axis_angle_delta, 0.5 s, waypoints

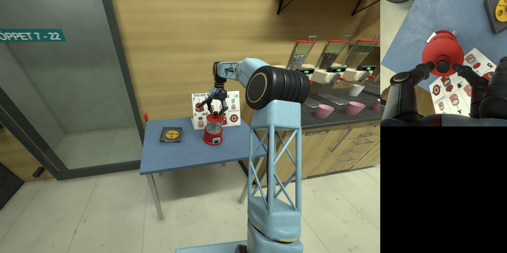R 827 -59 241, 0 0 -100, 71 71 0, 43, tips 0 -34 176, 30 124 157, 0 32 178, -30 124 157. Base. Head -6 35. Camera 28 195 702, 81 -8 -58, -10 -100 0

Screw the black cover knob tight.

position: -0.1 0.0 0.1; rotation: 0.00 0.00 1.00 52.2; gripper: 4.3; thumb: 0.0 -0.1 0.0; index: 0.0 0.0 0.0; middle: 0.0 0.0 0.0; ring: 0.0 0.0 0.1
base: 0.0 0.0 0.0
